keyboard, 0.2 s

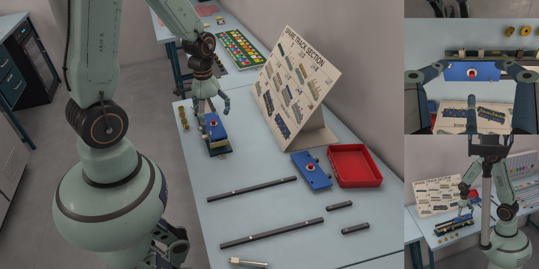R -49 561 784, 0 100 0, 31 0 95, 97, tips 0 -57 146, 49 28 146, -49 28 147. Base. Camera 677, -8 63 77, 99 13 0

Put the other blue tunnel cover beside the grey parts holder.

> a1 f15
